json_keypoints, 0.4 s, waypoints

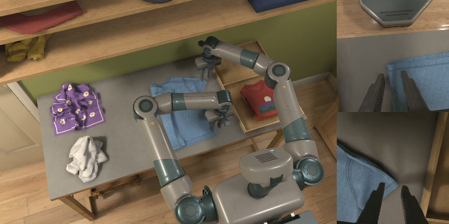R 759 -113 852, 0 0 -100, 0 -100 0, 34. L 460 -51 849, 0 0 -100, -7 100 0, 33. Base. Camera -106 368 2191, 47 -14 -87, -30 -95 -1
{"right": {"points": [759.8, -113.3, 972.1, 759.3, -86.6, 852.1, 759.3, -140.1, 852.1]}, "left": {"points": [460.2, -51.9, 969.2, 457.8, -24.8, 849.3, 461.8, -78.1, 849.1]}, "base": [0.0, 0.0, 0.000]}

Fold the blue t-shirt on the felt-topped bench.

{"right": {"points": [760.1, -109.4, 934.0, 760.3, -82.8, 813.9, 760.4, -136.3, 814.0]}, "left": {"points": [458.5, -47.3, 936.2, 457.0, -21.3, 816.1, 460.7, -74.5, 816.4]}, "base": [0.0, -0.2, 0.000]}
